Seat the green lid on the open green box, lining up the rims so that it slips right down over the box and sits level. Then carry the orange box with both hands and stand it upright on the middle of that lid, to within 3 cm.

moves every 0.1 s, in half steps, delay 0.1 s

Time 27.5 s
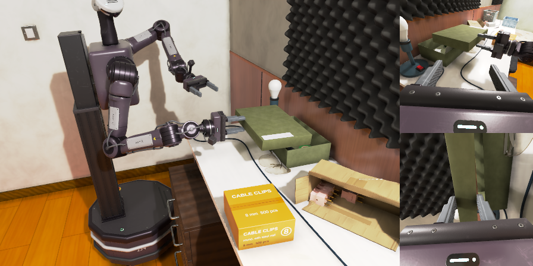C526 R539623517597504523495600504039e406645523 L502609576561521424422500438090e440551690

R571498528500500500500e570504501
R562500525e561502504
R551502520500500500500
R537504515
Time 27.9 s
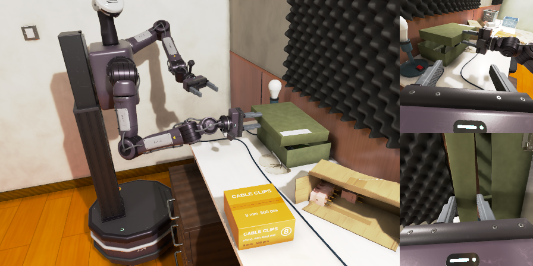C526 R554623522597505523494600505039e419646524 L502609576561521424422500438090e440551690

R527502512
R518500509
R511500507
hold
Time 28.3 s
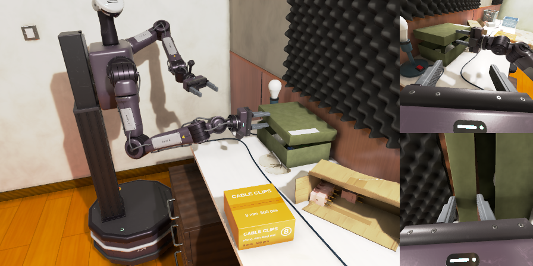C526 R560624524597505522493600505039e423646524 L502609576561521424422500438090e440551690

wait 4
R496496501
hold
hold
hold
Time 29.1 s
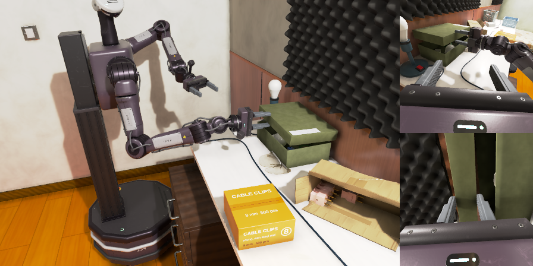C526 R561624525597505522493600505039e423646524 L502609576561521424422500438090e440551690

R496500501
R496504501500500500500
R498508501
R498512501
R496512501500500500500
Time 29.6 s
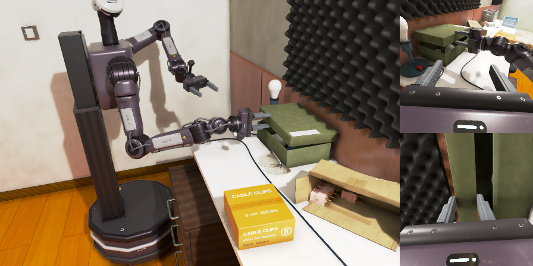C526 R561626525597506522493600505039e423646524 L502609576561521424422500438090e440551690

R496510501
R495506504
R493502505
R493498505
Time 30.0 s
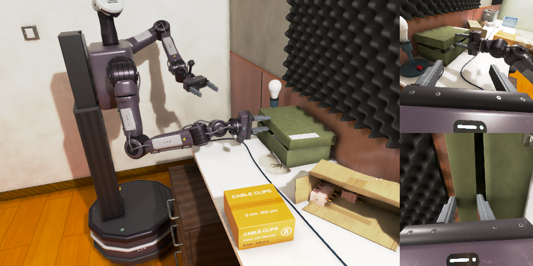C526 R560629525597506522492600505039e421646524 L502609576561521424422500438090e440551690

R491498505
R491500505
R491502505499500498500
R493506505497500497500
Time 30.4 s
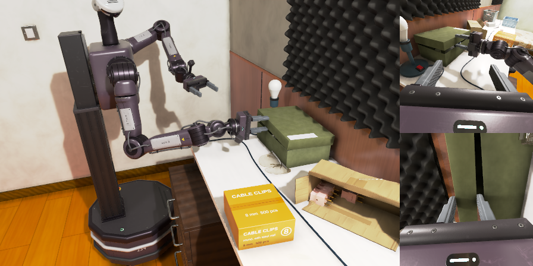C526 R559629526597506522492600505039e420646525 L502609576561521424422500438090e440551690

R495512504
R496516501499500496500
R496516501499500496500
R496514501
